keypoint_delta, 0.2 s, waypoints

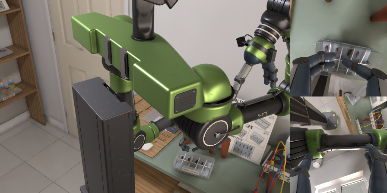R 297 483 802, 0 100 0, 85 0 53, 126, tips 0 -75 146, 12 74 147, -12 74 147. L 238 1200 1351, 0 100 0, 95 0 -30, 13, tips 0 16 129, 12 -14 131, -12 -14 130. Base. Camera 2128, 0 54 84, 100 0 0

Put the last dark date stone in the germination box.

R500500500 L426496540499501503497500495t500500501i500500500m500500500 B500500500
